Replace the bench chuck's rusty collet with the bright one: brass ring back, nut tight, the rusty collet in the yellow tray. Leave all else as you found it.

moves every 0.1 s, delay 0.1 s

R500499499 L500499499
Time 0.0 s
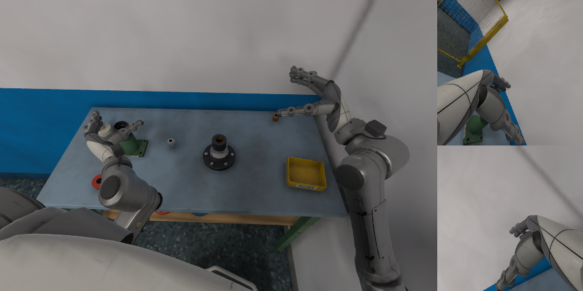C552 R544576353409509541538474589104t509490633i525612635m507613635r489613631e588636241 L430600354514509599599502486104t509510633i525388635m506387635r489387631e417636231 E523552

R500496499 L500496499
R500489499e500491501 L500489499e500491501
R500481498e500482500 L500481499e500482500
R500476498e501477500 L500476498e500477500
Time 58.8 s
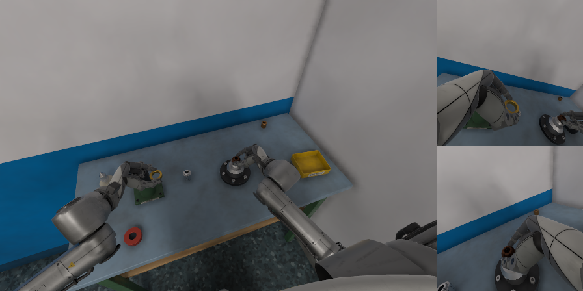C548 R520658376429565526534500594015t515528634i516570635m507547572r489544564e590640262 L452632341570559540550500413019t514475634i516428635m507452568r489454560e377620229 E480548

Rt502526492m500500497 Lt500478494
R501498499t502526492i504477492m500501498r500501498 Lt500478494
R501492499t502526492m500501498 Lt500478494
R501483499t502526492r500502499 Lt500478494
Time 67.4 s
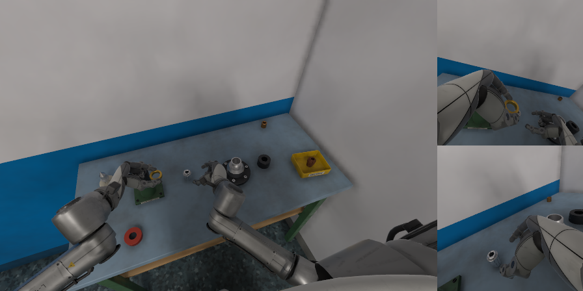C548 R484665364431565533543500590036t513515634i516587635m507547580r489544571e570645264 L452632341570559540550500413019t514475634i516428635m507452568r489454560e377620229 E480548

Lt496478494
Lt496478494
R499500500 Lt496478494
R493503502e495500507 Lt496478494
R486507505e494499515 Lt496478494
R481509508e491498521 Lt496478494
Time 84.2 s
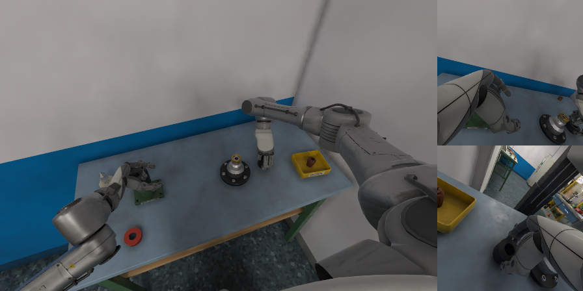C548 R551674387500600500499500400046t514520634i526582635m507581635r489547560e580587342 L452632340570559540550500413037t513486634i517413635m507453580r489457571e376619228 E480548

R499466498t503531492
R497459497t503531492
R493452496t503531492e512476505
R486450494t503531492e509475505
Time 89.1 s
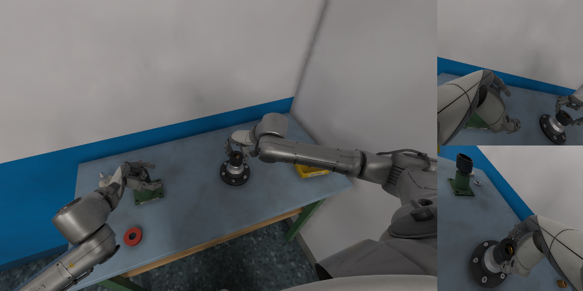C548 R520655376500600499439501579045t514520634i526582635m506581635r489547560e610607310 L451632341570559540550500413037t513486634i517413635m507453580r489457571e376619229 E480548

R499500498501548500500t502528493
R499500498501539499500t502528493
R499500498501529499500t502528493
R499499498500518499500t502528493
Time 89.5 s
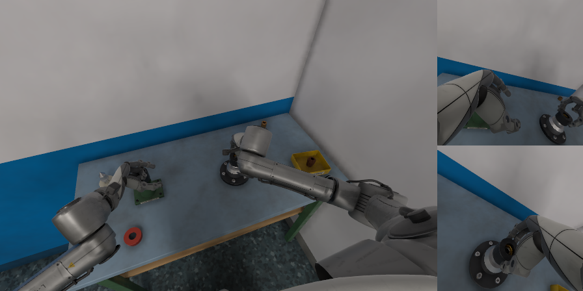C548 R520655376499600500497500600046t514520634i526582635m506581635r489547560e595622306 L452632341570559540550500413037t513486634i517413635m507453580r489457571e376619229 E480548

R499499498500508499500t502528493
Rt502528493
Rt502528493
Rt502528493
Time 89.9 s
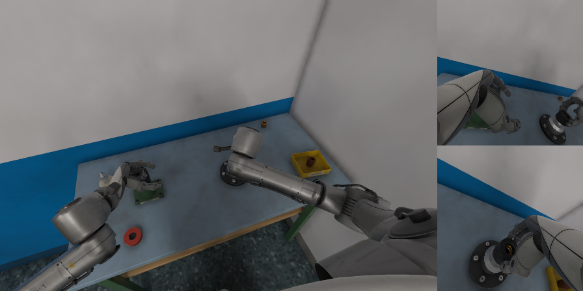C548 R520655376500600500508500600046t514520634i526582635m506581635r489547560e592623306 L451632341570559540550500413037t513486634i517413635m507453580r489457571e376619229 E480548

R499500499t501515497i499492499m500492498
R499500499500498500500t500499500i500499500m500499500
R499500499500493500500i500501500m500501500
R500500498500487500500i500501500
R500500498500477500500t500501500i500501500m500501500
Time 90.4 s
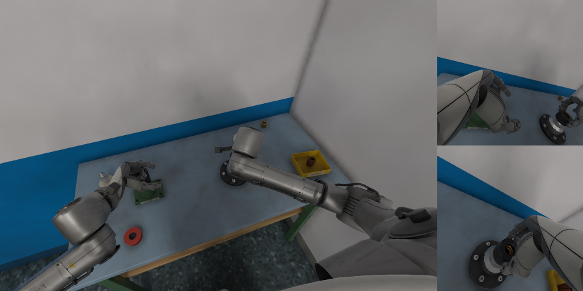C548 R519655376500600500502500600049t513518634i526584636m506583636r489547560e593623306 L452632341570559540550500413037t513486634i517413635m507453580r489457571e376619229 E480548

R500499499500465500500t500499500i500501500m500501500
R500499499500454501500t499495500i500504500m500505500e541460512
R501498499500448501500t499494500i500505500m501506500r500498505
R501498499499444501500t499497500i500503500m501504500
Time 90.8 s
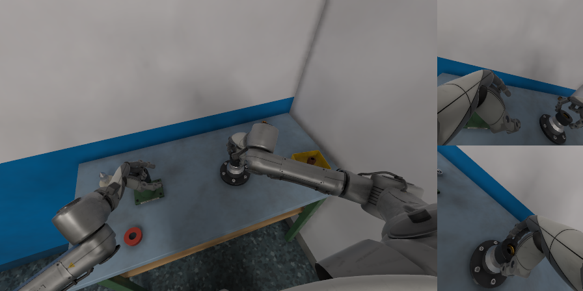C548 R519656376502600500450501587056t513515634i526587636m506587636r489547560e606613308 L451632341570559540550500413037t513486634i517413635m507453580r489457571e376619229 E480548

R500498500499443501500m501500500r500499506
R501497501499445502500t500501500i500499500r500499506
R502496501499447502500e491451537
R501495501499448501500t500501500r500499503e478471533
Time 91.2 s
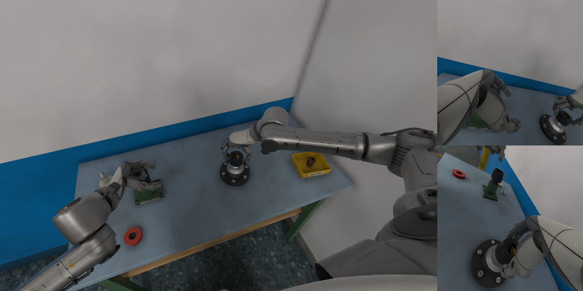C548 R520656375502600501403502524059t512513634i526588636m507588636r489544569e614587321 L451632341570559540550500413037t513486634i517413635m507453580r489457571e376619229 E480548

R499496500499446501500r500499502e466490531
R498496499498443501500
R497496498498442500500
R497496499499443499500
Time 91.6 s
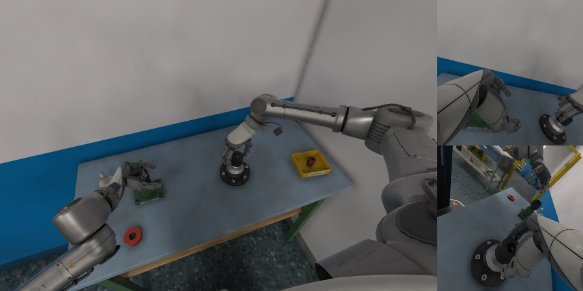C548 R520656376500600501415500448058t513514634i526588636m507588636r489543571e603580334 L451632341570559540550500413037t513486634i517413635m507453580r489457571e376619228 E480548

R498497499499443499500
R499497499499444499500t500503500i500497500m500497500
R499497499499448498500t501505500i500495500m500494500e452494518
R499498499500456498500i500495500
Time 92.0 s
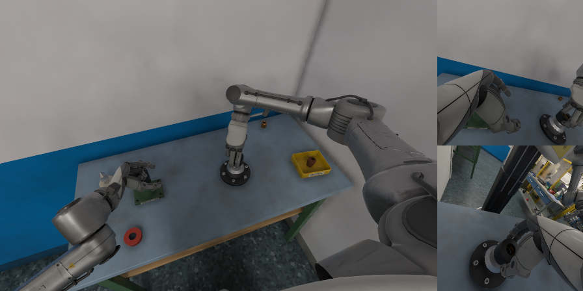C548 R520655376498600500478500402055t513515634i526586636m507586636r489543571e584581343 L452632340570559540550500413037t513486634i517413635m507453580r489457571e377619228 E480548

R500498499500467498500t501504500i500495500m500495500
R500498499500482498500t500501500i500498500m500498499
R500498499500500499500t501514498i499494499m499493498r500500498
R501499499500518499500t502525495i499489498m499488496r500500497
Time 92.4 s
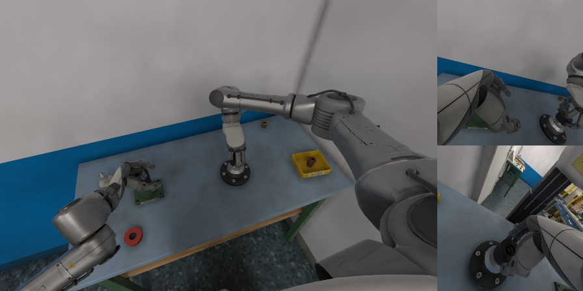C548 R519655376500600500514500401048t513518634i526583636m507582635r489543571e574580347 L452632340570559540550500413037t513486634i517413635m507453580r489457571e377619228 E480548

R501499499500533500500t502529493i499486497m499486496r500500497
R501499499500543500500t502526494i499488497m500488496r500500497
R501499498500551500500t502525495i498487498m500487497r500500497e539501486
R501499498500556501500t501523495i498488498m500488497r500500497
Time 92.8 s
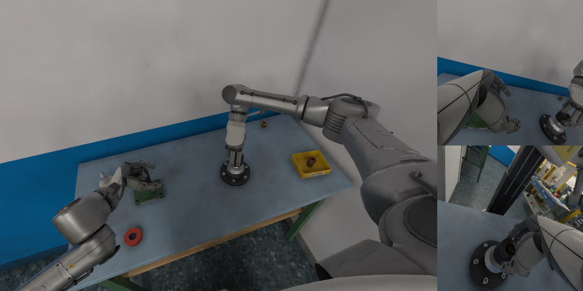C548 R519655376501600500458501409046t513519634i526582635m507581635r489543567e586581342 L452632340570559540550500413037t513486634i517413635m507453580r489457571e376619228 E480548

R501499499501558501500t501521496i498489499m500489498r500501497
R501499499501558501500t501519497i499491499m500490498r500501497
R501499499501558501500t501517497m500491498r500501497
R501500499501557501500t500516497i499492498m500492498r500501497
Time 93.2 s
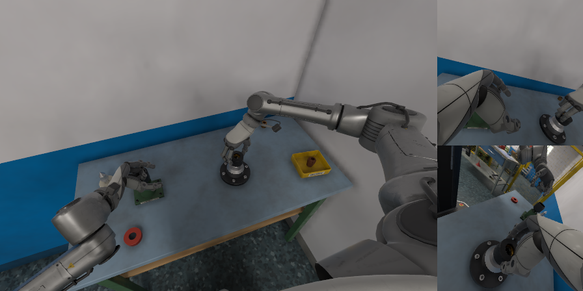C548 R519655376502600500405502470047t513519634i526582636m507582635r489544563e605581332 L452632340570559540550500413037t513486634i517413635m507453580r489457571e376619228 E480548

R501500498500555501500t500514498i498492499e531513470
R500499498501553502500t500513498i498493499r500501499e520542460
R500499498502554502500t500514498i499492499r500502499e507561455
R500499498502557501500t500516497
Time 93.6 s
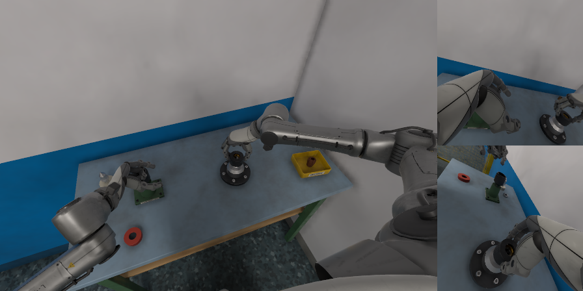C548 R519655376501600499407501536047t513519634i526582635m507581635r489546561e614587322 L452632341570559540550500413037t513486634i517413635m507453580r489457571e376619228 E480548

R500499498502558500500t500516497i499492499
R499499499501557500500t500516497
R499499499501553500500t500516497
R499499499501547499500t500511498i499494499m500494499
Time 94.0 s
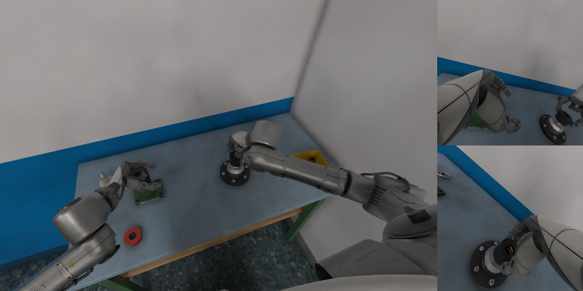C548 R519655376499600499462501593047t513519634i526582636m507581635r489547560e607612308 L451632341570559540550500413037t513486634i517413635m507453580r489457571e376619229 E480548

R500499498501536499500t500504500i500499500m500499500
R500499498501523499500t500501500i500501500m500501500
R500499499501504499500t500500499i500501500m500501500
R500499499501486499500t500499500i500501500m500501500
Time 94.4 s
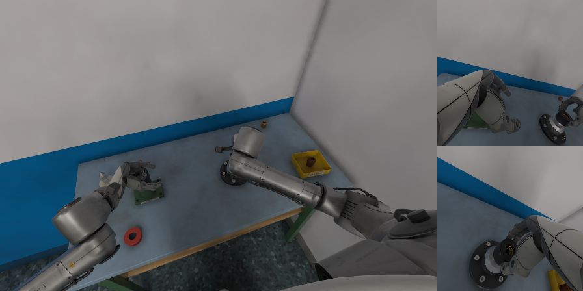C548 R520655376499600500503500600050t513517634i526583636m507583636r489547560e592625304 L452632341570559540550500413037t513486634i517413635m507453580r489457571e377619229 E480548

R500499499500470499500i500501500m500501500
R501499499500458499500t500498500i500504500m500503500e540466511
R501499499500449500500t500497500i500504500m500505500r500498504
R501498499499445501500t500498500m500504500r500499505
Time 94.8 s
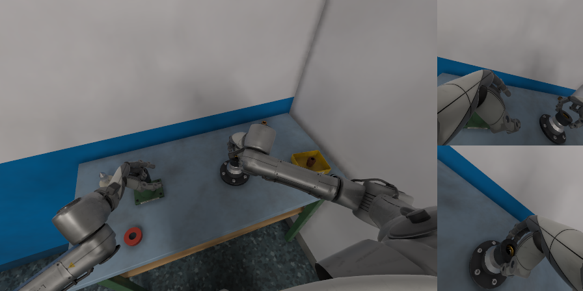C548 R519655376502600500459501591054t513515634i526586636m507585636r489547560e602617306 L452632341570559540550500413037t513486634i517413635m507453580r489457571e376619229 E480548

R500498499499443501500i499501500m500501500r500499506
R500497500499443502500r500499506
R501498500499446502500
R502497501499448501500r500498504e486462535
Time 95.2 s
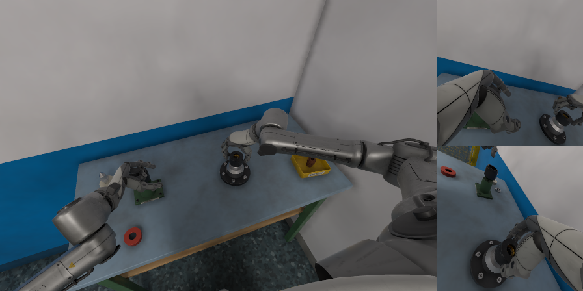C548 R519656376502600501405502533058t513514634i525587636m507588636r489545568e614593318 L451632341570559540550500413037t513486634i517413635m507453580r489457571e376619229 E480548

R501497500499446501500
R498496498498443501500
R497496498498442501500
R498497498498442500500
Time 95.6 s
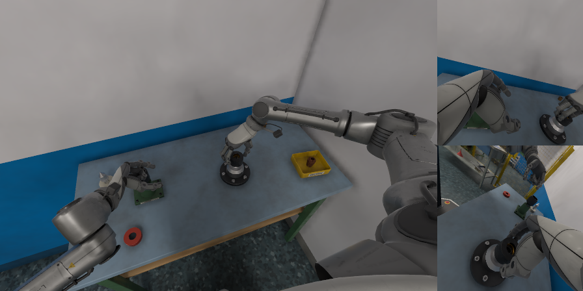C548 R520656376500600501410501456058t513514634i525588636m507587636r489543571e605583331 L451632341570559540550500413037t513486634i517413635m507453580r489457571e376619228 E480548

R498497498499442499500
R499497498499443499500t500502500i500499500m500498500
R499498499499446498500t501505500i500495500m500495500
R499498499500452498500m500494500e457494516
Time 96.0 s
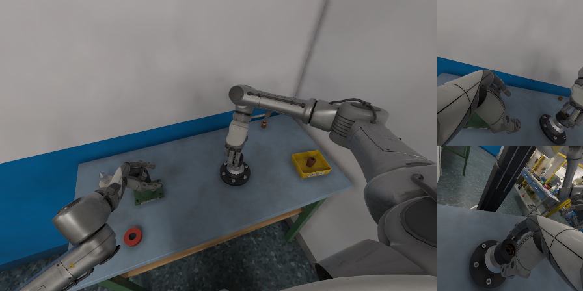C548 R520655376499600500470500404056t513515634i525587636m507586636r489543571e586583342 L452632340570559540550500413037t513486634i517413635m507453580r489457571e377619228 E480548

R499498499500463498500t501504500i500495500m500495500
R500498499500474499500t500501500i500499500m500499500e478487510
R500499499500485499500t501510499i500495499m500494498r500501499
Rt502522496i499490498m500490497r500500497
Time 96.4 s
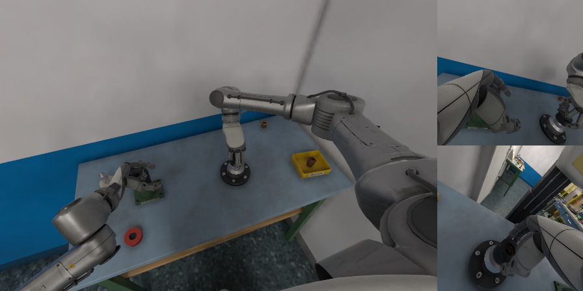C548 R519655376499600500518500402050t513517634i525584636m506583636r489543571e574580347 L452633340570559540550500413037t513486634i517413635m507453580r489457571e377619228 E480548

R501499499t502529493i499485497m500485495r500500497
Rt502527494i499486498m500487496r500500497
R502498499500501500500t502525494m500486496r500500497
R502498499500507500500t501524495i498487498m500487497r500500497
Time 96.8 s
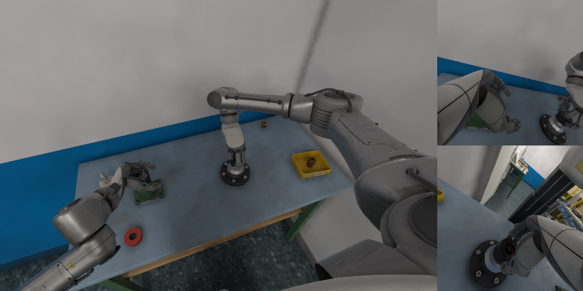C548 R519655376500600500521500402046t514520634i526582635m506582635r489544567e573579347 L452633340570559540550500413037t513486634i517413635m507453580r489457571e377619228 E480548

R502499499500516500500t501521496i498488498m500489497r500500497
R502499499500529500500t501519496i499490498m500490497r500501497e515500497
R502499499500540500500t501517497i499491499m500491498r500501497
R502499499500549500500t501516497i499492499m500492498
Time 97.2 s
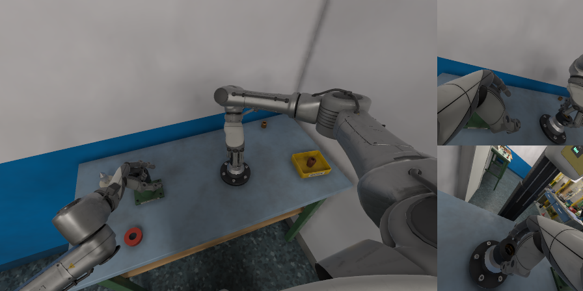C548 R519655376501600500491500400047t513519634i526582635m506581635r489544563e577578346 L452632340570559540550500413037t513486634i517413635m507453580r489457571e377619228 E480548

R502499499500555501500t501516498r500501498
R502499498500558501500t501515498e549500479
R502499498500558501500t501515498i499492499m500493498r500501499
R502499498501558501500t501515498r500502499
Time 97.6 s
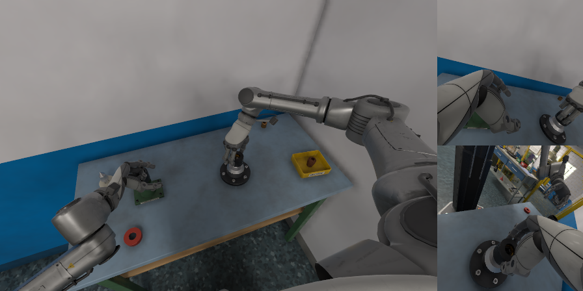C548 R519655376502600500424501435047t513519634i526582636m506582635r489545561e594579340 L452632340570559540550500413037t513486634i517413635m507453580r489457571e376619228 E480548

R502500499501558501500t501515497
R501500498501555502500t500515497
R500500497501552502500t500515497m500492498e526528466
R499500497501551502500t500515497m500491498e516554458
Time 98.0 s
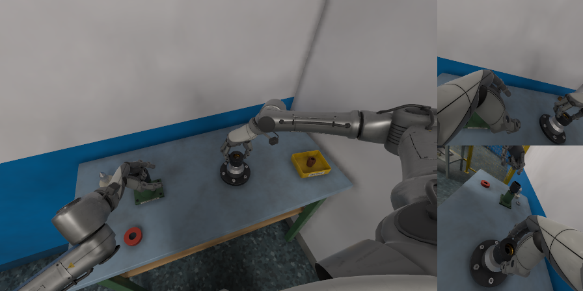C548 R520655376502600500401502510047t513519634i526583636m506582635r489547560e611577330 L452632341570559540550500413037t513486634i517413635m507453580r489457571e376619229 E480548

R499499497501553501500t501517497i499491498
R499499497502556501500t501518497
R499499498502558501500t501518497
R499499498502556500500t501519497i498490499m500491498
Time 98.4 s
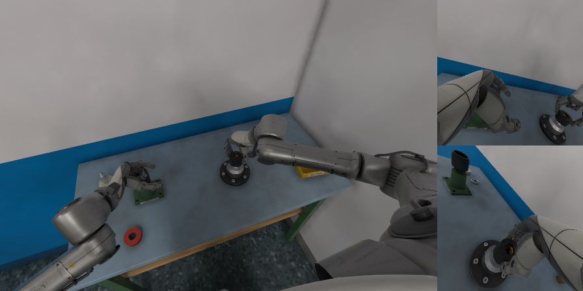C548 R519655376500600499435501576047t513519634i526582635m506581635r489547560e613599314 L451632341570559540550500413037t513486634i517413635m507453580r489457571e376619228 E480548

R499499498501551500500t501519497
R499499499501542500500t500510499i499495500m500495499
R499499499501531499500t500500499i501500500m501500500
Rt500499500i501501500m500501500
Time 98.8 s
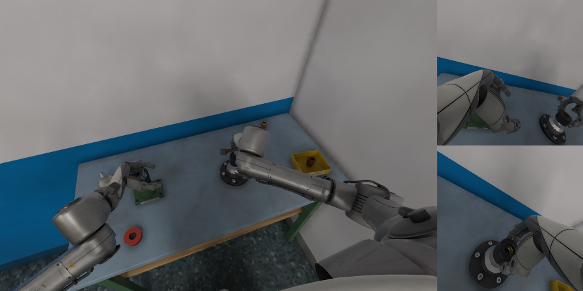C548 R520655376499600500497500600048t513518634i526582636m506581635r489547560e598619306 L452632341570559540550500413037t513486634i517413635m507453580r489457571e376619229 E480548

R499499499501497499500m500501500
R500499499500480500500i500501499
R501499499500465500500t500500499i500502500m500501500
R501499499500454500500t500497500i500505500m500505500
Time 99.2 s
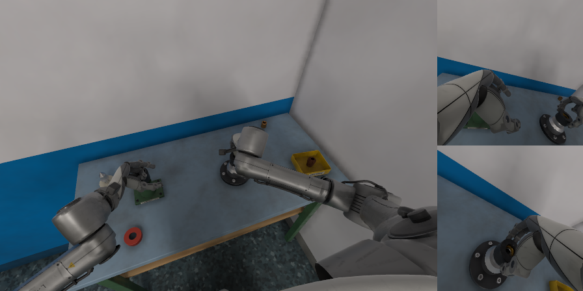C548 R519655376501600500485500599051t513516634i527583635m506583636r489547560e597620307 L452632341570559540550500413037t513486634i517413635m507453580r489457571e377619229 E480548

R500498499500447501500t499496500i500503500m500504500e541449519
R500498499499444501500t500498501
R501498499499443501500i499500500r500498505
R501497500499445502500t500501500
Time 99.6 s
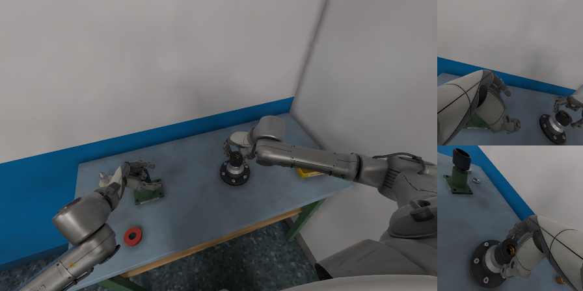C548 R519656376503600500421502561058t512513634i526587635m506587636r489547560e612601314 L451632341570559540550500413037t513486634i517413635m507453580r489457571e376619229 E480548

R501496501499448502500r500499506e492450536
R501496501499449501500i500501500r500499506e479469533
R499497499498447501500r500499505e468489530
R498496498498444501500r500499504
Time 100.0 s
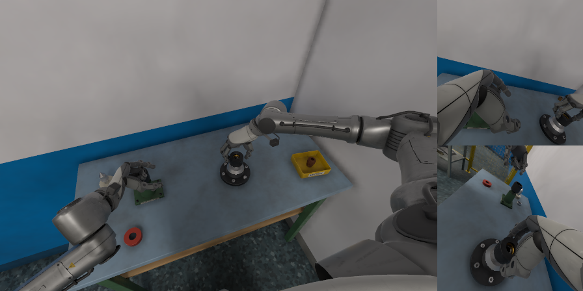C548 R520656376502600502401502490057t513514634i526588635m506587636r489544569e611581328 L451632341570559540550500413037t513486634i517413635m507453580r489457571e376619228 E480548

R497496498498442501500
R498497498498442500500
R498498498499442499500
R498498498499444499500t500502500i500498500m500497500e446497523
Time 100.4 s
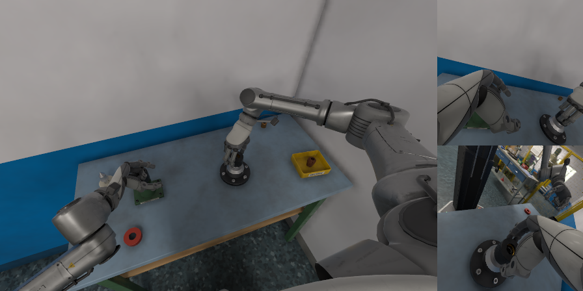C548 R520656376499600501440500420057t513514634i526588635m506587636r489544571e594581339 L452632340570559540550500413037t513486634i517413635m507453580r489457571e376619228 E480548

R498497498499448498500t501505500i500495500m500494500
R499497499500455498500i500495500
R500498499500466499500t501504500i500495500m500496500
R500499499500480499500t500502500i500499500m500498499
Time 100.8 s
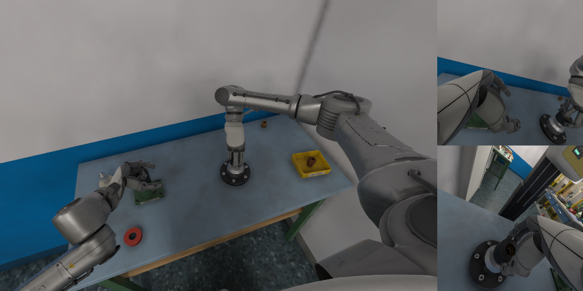C548 R519655376499600500506500400050t513517634i526584635m506583636r489544571e578580346 L452632340570559540550500413037t513486634i517413635m507453580r489457571e377619228 E480548

R501499499500498499500t501513498i499494499m500493498r500500498
R501499499500515499500t502525495i499489498m500488496r500500497
R501499499500531499500t502529493i499486498m500486496r500500497e516501495
R501499499500543500500t502526494i499488498m500487496r500500497
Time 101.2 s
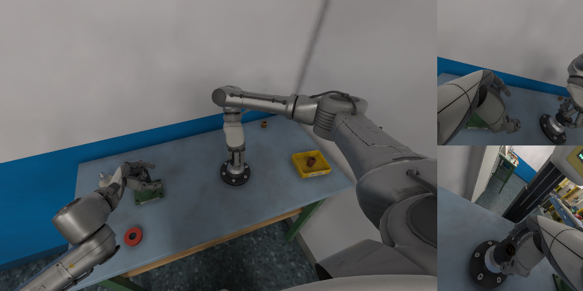C548 R519655376500600500502500400046t514520634i526582635m506582635r489544569e576580346 L452632340570559540550500413037t513486634i517413635m507453580r489457571e377619228 E480548

R501499498500552501500t502525494i498487498m500486496r500500497
R501499498500556501500t501523495i498488498m500487497r500500497e546502481
R501499498500558501500t501521495i499489498m500488497r500500497
R501499499500558501500t501520497i499491499m500490498r500501497
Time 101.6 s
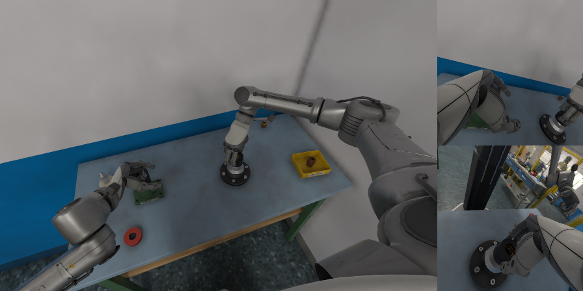C548 R519655376501600500434501425046t513519634i526582635m507581635r489544565e590581341 L452632340570559540550500413037t513486634i517413635m507453580r489457571e376619228 E480548

R502500499501558501500t501518497r500501497
R502500499501557501500t501517497i499492499m500491498r500501497
R501500498501554501500t501515497r500501498e532509471
R500500497501551502500t500514498i499492499m499491498e521538462
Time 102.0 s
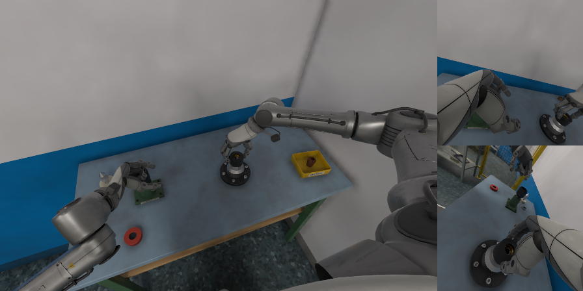C548 R520655376502600500400502497046t514520634i526583635m507582635r489545561e609580330 L452632341570559540550500413037t513486634i517413635m507453580r489457571e376619229 E480548

R499500497501553502500t500513498r500501499e510558456
R500500497501556501500t501514498i499493499m500492498
R500499498501558500500t501515497
R499499498502558500500t501515497
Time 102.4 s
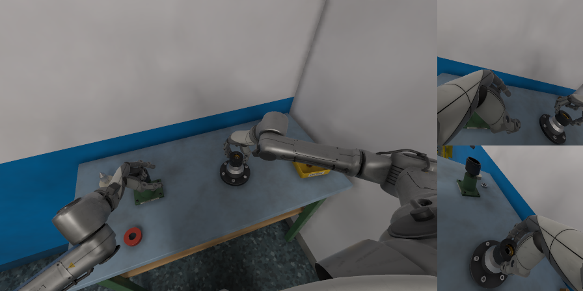C548 R519655376500600499426501567047t513519634i526582635m507581635r489546560e613599314 L451632341570559540550500413037t513486634i517413635m507453580r489457571e376619228 E480548

R499499498502554500500t501515497
R499499498501549500500t501512498i499494499m499493498
R499499499501538499500t500505500i500498500m500497500
R499499499501526499500t500500501i500501500m500501500
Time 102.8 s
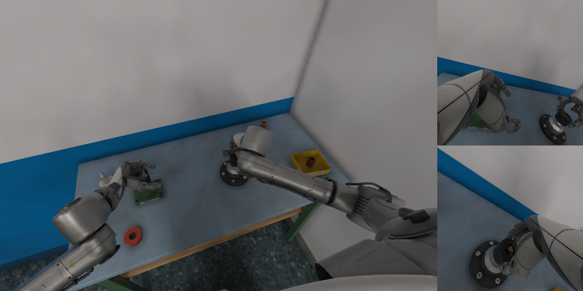C548 R519656376499600499491500600047t513518634i526582635m507581635r489546560e599620305 L451632341570559540550500413037t513486634i517413635m507453580r489457571e376619229 E480548

R499499498500508499500t500499500
R500499498500490499500i500501500m500501500
R500499499500473499500i500501500m500501500
R501499499500460500500t500498500i500503500m500503500
